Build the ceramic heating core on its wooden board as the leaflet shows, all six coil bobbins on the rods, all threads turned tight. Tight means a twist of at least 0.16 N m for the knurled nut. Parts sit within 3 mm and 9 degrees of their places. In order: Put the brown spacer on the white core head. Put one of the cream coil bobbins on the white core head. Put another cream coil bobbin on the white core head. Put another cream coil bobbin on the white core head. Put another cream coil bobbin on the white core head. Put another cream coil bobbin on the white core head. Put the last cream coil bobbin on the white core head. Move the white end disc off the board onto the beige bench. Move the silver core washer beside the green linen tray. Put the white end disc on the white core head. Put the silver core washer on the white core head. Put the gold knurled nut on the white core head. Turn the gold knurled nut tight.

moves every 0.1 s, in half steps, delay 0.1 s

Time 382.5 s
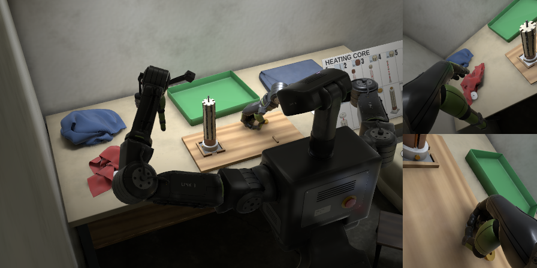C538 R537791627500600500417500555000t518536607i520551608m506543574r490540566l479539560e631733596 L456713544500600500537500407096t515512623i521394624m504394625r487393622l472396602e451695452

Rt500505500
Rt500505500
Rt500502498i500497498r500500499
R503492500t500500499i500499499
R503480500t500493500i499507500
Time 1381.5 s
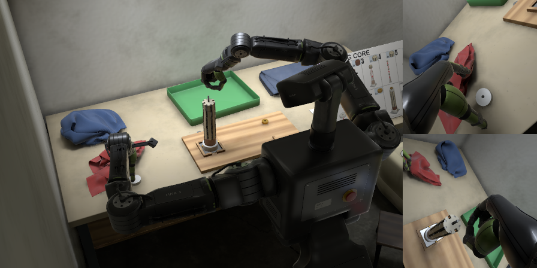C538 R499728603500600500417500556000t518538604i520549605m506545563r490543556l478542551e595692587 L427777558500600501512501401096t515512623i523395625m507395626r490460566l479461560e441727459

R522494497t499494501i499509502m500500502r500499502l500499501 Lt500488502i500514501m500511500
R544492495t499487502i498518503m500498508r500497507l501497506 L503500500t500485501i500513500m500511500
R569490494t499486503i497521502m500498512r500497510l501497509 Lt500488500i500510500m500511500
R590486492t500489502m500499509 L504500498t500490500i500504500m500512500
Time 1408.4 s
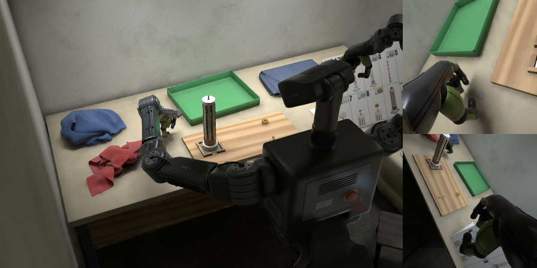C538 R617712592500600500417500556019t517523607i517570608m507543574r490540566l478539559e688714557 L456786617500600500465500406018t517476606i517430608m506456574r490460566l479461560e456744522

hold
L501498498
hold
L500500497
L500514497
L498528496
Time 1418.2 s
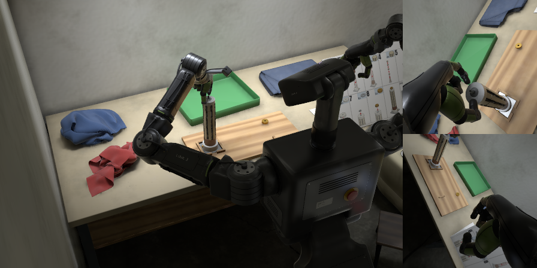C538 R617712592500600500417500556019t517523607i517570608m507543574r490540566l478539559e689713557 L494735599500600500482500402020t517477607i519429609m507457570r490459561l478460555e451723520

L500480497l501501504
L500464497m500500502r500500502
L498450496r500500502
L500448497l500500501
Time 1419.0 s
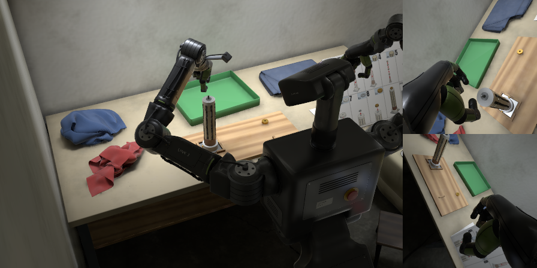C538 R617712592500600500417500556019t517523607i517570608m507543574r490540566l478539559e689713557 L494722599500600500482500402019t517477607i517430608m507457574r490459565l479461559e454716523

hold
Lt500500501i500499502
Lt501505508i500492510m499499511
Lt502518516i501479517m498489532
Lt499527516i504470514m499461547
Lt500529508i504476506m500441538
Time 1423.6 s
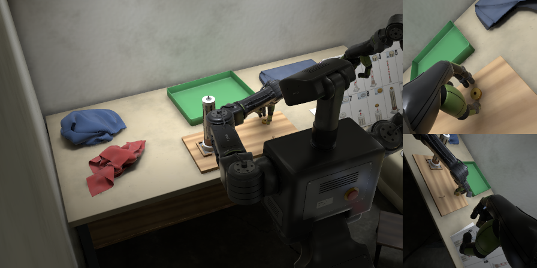C538 R617712592500600500417500556019t517523607i517570608m507543574r490540566l478539559e688713557 L551786633500600500532500405039t515480624i524426625m506426625r490459566l478461560e504733555

L497508498
hold
hold
L500498497t500490500i500510500m500510500
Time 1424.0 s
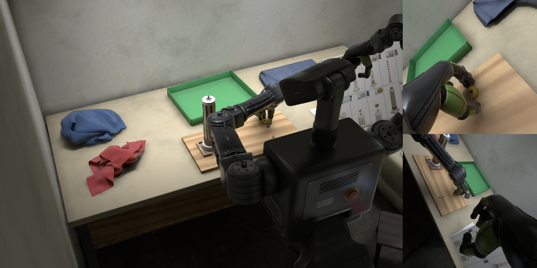C538 R617712592500600500417500556019t517523607i517570608m507543574r490540566l478539559e688713557 L551787633500600500532500405039t515480624i524426625m506426625r490459566l478461560e504734555

L500496497t501488498i500506499m500506498r500500498l501500498
Lt502475493i499512497m500512496r500500497l501500497
Lt503468488i498516495m499515494
Lt502474490r500500497l501500497
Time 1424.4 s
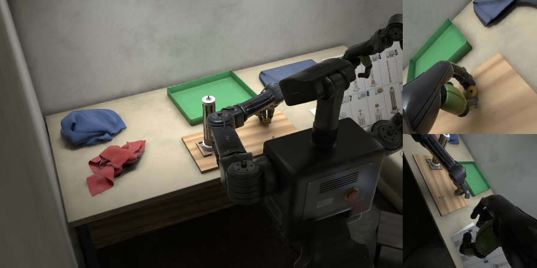C538 R617712592500600500417500556019t517523607i517570608m507543574r490540566l478539559e688713557 L551787633500600500532500405018t516466622i524433624m506434623r490460564l479461558e504734555

Li498515496r500500497
Lt503475490i498516495m500514495l501499497
L498494499r500500497
L497482498500498500500t503476490i498514496m500513495l500500498
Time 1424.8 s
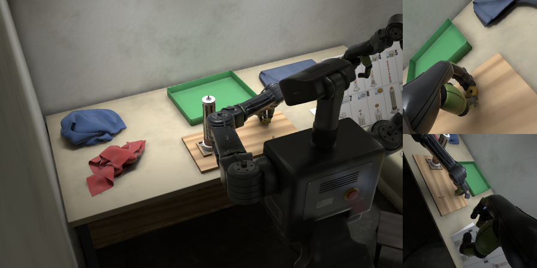C538 R617712592500600500417500556019t517523607i517570608m507543574r490540566l478539559e688713557 L551787633500600500532500405017t516467623i524435624m506436624r490460561l479460555e504734555

L498466496500496500500t502478491i498512496m500511496r500499497l500500498
L495448489500488500500t502480493i498511497m500509497l500500498
L490436483500478500500t502482494i498510497r500499497l500499498e501462506
Re500500497 L483430475500470500500t502484495i498509498m500508497
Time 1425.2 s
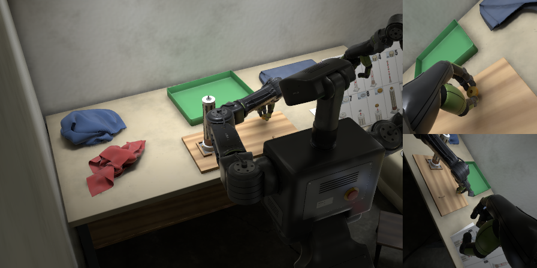C538 R617712592500600500417500556019t517523607i517570608m507543574r490540566l478539559e688713557 L551779632500600500538500408017t515467623i524435625m506435624r490459558l479460553e504731555

L478432469500464500500t502486495i499508498r500499498l500499499
L476430468500464500500t501486496m500507498l500499499
L473440466500464500500t501488496i499507498m500506498r500498499e498456499
L472440464500464500500l500499500e498446496
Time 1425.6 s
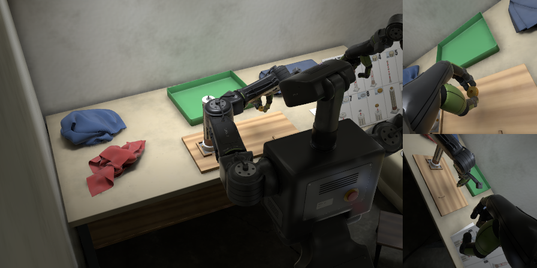C538 R617712592500600500417500556019t517523607i517570608m507543574r490540566l478539559e688713557 L545763625500600501564500423018t515468623i524435625m506435625r490458556l478459551e502719555

L470442463499464502500t501489496e499442494
L470444460497464500500t501489497i499506498e498446493
L467442461500462500500t501488496i499507498e495442489
L464448458500462500500t502485496i499508498m500507497e495448486
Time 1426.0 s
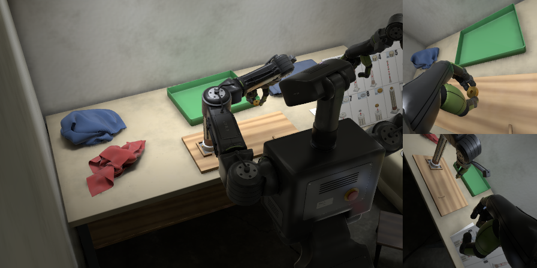C538 R617712592500600500417500556019t517523607i517570608m507543574r490540566l478539559e688713557 L539752617500600501582500443018t515469623i524435625m506435625r490457556l478458551e500707553

L461444459500464500500t502484495e492446484
L459446458497464500500t502483495i498509498m500509497e490448483
L457446456497464500500e491446479
L453450456500464500500t502484495m500508497e488442472
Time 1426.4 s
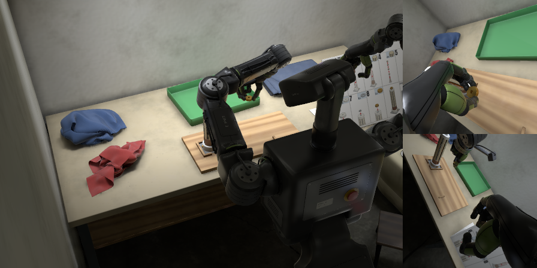C538 R617712592500600500417500556019t517523607i517570608m507543574r490540566l478539559e688713557 L530741609500600500595500468018t516468623i523435625m506436625r490457556l478458551e497695549

L450450456500464500500t501486496i499508498e486440468
L447450454500464500500t501488497i499507498m500506498e486440465
L443454453498464499500t501489497e484442461
L435458453498464499500t501490497i499506498m500505498e483442455
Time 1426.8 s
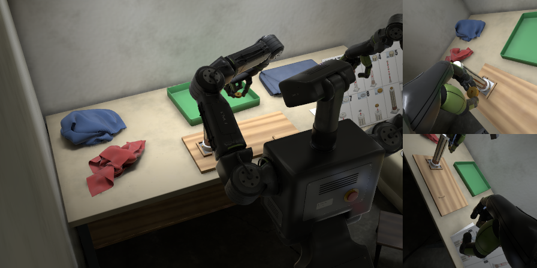C538 R617712592500600500417500556019t517523607i517570608m507543574r490540566l478539559e688713557 L519731599500600501600500495019t516469624i523435625m506436625r490457556l478458551e493682541

L427460454499464502500t501491497i499505498e485440449
L422470458499466502500t501491498i499504499m500504499e487448451
L422478465500468500500e484462458
L443488480500476500500t501488497i499505499m500505498e492480477
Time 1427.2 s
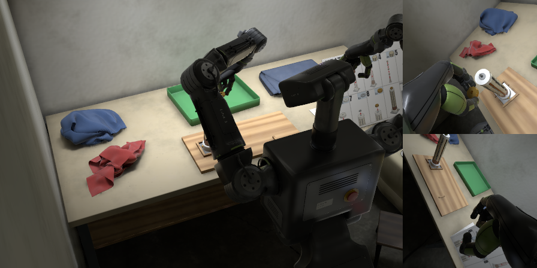C538 R617712592500600500417500556019t517523607i517570608m507543574r490540566l478539559e688713557 L502724591500600501598500521019t516469624i523435625m506435625r490457556l478458551e489671530

L465496494498484499500e503490492
L486500499499492502500t501490497
Lt501491497m500505498
Lt501492498i500505499
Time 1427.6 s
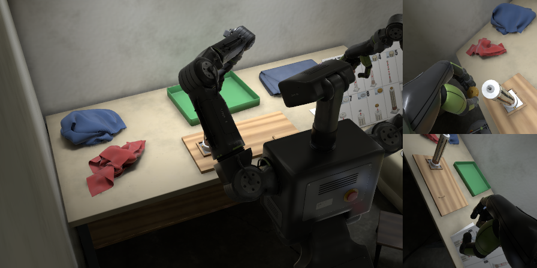C538 R617712592500600500417500556019t517523607i517570608m507543574r490540566l478539559e688713557 L498724590500600500596500528019t516469624i523435625m507436625r490457556l478458551e489670529

Lm500504499
Lt501491498
hold
hold
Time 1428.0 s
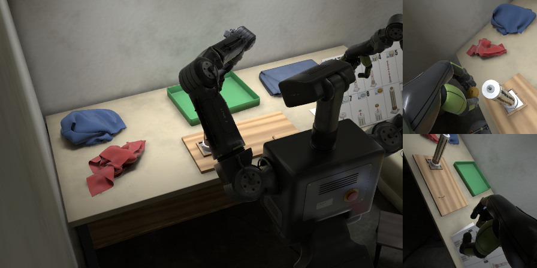C538 R617712592500600500417500556019t517523607i517570608m507543574r490540566l478539559e688713557 L498724590499600500596501528019t516469624i524435625m507435625r490457556l478458551e489670529

Lt500493498i499504499
L498500496t500494498i499503499m499504498
Lt500495499m499503499
Lr499500501
Lt501492498m500503499
L496498505t501490497i499504499m500504498
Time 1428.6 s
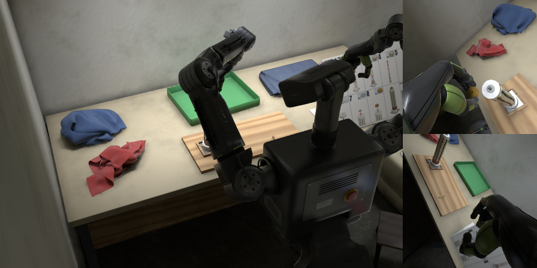C538 R617712592500600500417500556019t517523607i517570608m507543574r490540566l478539559e688713557 L498724590499600500596501528020t516470624i524435625m506436625r490457556l478458551e489670529

L491498519i499505499m500505498r500500499
L487500528
L486502529501498498500t501490498
L491506523
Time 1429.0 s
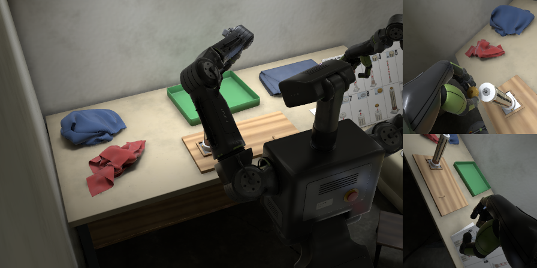C538 R617712592500600500417500556019t517523607i517570608m507543574r490540566l478539559e688713557 L496725595499600500596501528019t516469624i523435626m506436625r490457556l478458551e491673533

L495510511500500500500
L498512503t501491498
L498512499t500493498i500504499m500504499
L500512497t500495498m501503499
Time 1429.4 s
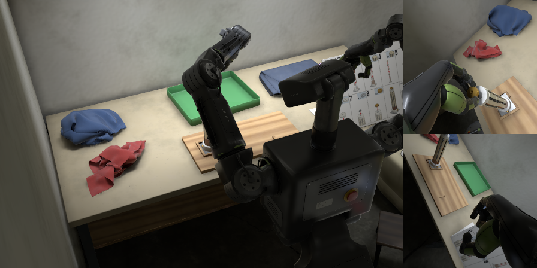C538 R617712592500600500417500556019t517523607i517570608m507543574r490540566l478539559e688713557 L495727598500600500596500529019t516469624i523435626m506436625r490457556l478458551e491675534

L498512496t500496498i500503499r500501501l501501501
L498508496t500497499m500502499r500501502l501501502
Lt501493498m500503499r500501503
Lt501489497i499504499m500504499r500500501
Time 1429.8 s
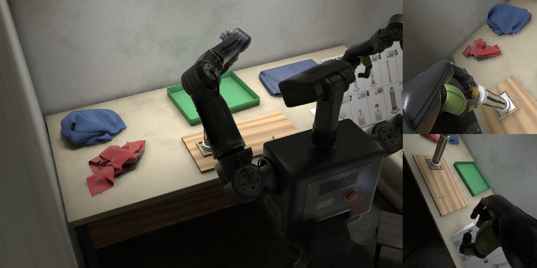C538 R617712592500600500417500556019t517523607i517570608m507543574r490540566l478539559e688713557 L495729598500600500596500529020t516470624i524436625m506436624r490458557l479459552e490675535

Lt502485496i499506498m500506498r500500499
Lt502485496r500499498l500499499
L498500499500512500500
L498500499500534500500l500499498
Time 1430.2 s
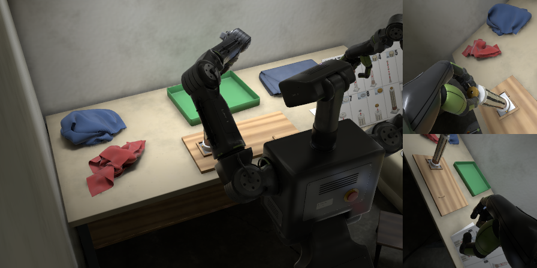C538 R617712592500600500417500556019t517523607i517570608m507543574r490540566l478539559e688713557 L495730598500600500597501525018t516469624i524436625m506436625r490457557l478459552e490675534

L497500498501562498500t501487497r500500499e466480462
L496500499501588498500
L497500500502604501500t500488497i499506499
L497500500502608501500t500489497i499505499e422506438
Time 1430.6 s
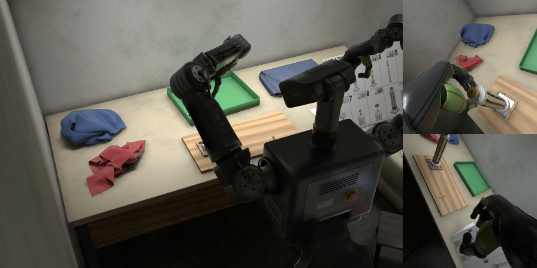C538 R617712592500600500417500556019t517523607i517570608m507543574r490540566l478539559e688713557 L495730598500600500594500467018t516469624i524436625m506436625r490457556l478458551e479673524

L500500500500608500500t500490497m500504499
L500500500500608500500t500491498i499504499
L500500500500608500500t501493498i499503499m500503499e423546449
L499500502500606500500
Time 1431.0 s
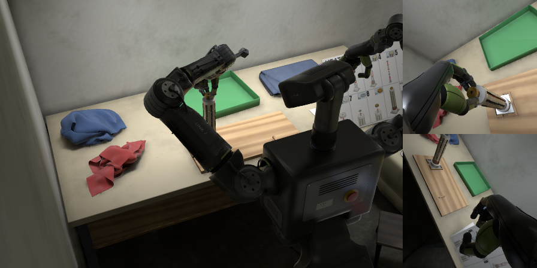C538 R617712592500600500417500556019t517523607i517570608m507543574r490540566l478539559e688713557 L495729598499600500550500413019t516470624i524436625m506436625r490457556l478458551e465677514

L500500500501604498500t501494498l500500501
L499502502501598498500t500493498r500500501
L500500500500596500500t500489497e465582514
L500500500498598499500t500487496i500504499m500503499e479600539
